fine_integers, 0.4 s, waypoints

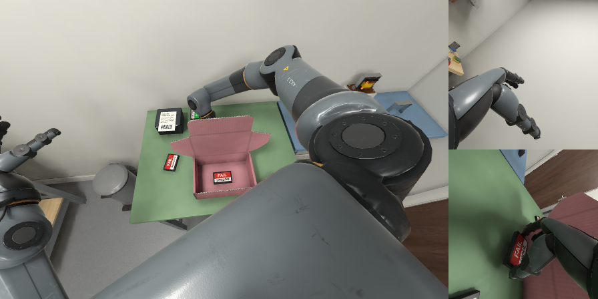R 446 -243 44, -26 29 -92, -77 -64 2, 51, tips 16 0 124, 28 90 125, 6 44 68, -13 40 60. L 511 195 421, 71 -70 10, -66 -71 -25, 96, tips 17 13 122, 29 -106 123, 6 -107 125, -18 -107 121. Base. Head -33 60. Camera 106 -36 690, 42 -28 -87, -55 -84 0
44649,-24341,4407,-26562,12619,5529,5077,1628,-34,12423,2751,9023,12533,560,4362,6814,-1325,4031,5996,51078,19478,42133,16461,-9246,20070,9600,1684,1263,12196,2906,-10595,12350,560,-10687,12460,-1799,-10703,12098,0,0,0,-5822,10462

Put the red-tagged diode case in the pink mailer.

41291,-32629,5622,-23468,15865,5352,3575,1786,1212,12526,2668,7781,12576,560,4362,6514,-1325,4131,5796,51076,19451,42141,16472,-9247,20080,9600,1684,1261,12197,2905,-10594,12350,560,-10686,12460,-1799,-10705,12098,-2,-1,-2,-5818,10460
